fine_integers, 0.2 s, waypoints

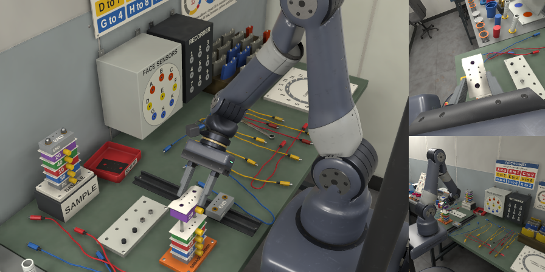R 347 151 180, 1 71 -71, 100 0 1, 44. Base. Camera -93 826 943, 42 -69 -59, -85 -52 1
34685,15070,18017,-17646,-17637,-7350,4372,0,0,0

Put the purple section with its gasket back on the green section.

34662,15042,17075,-17642,-17628,-7347,3478,2,-8,2
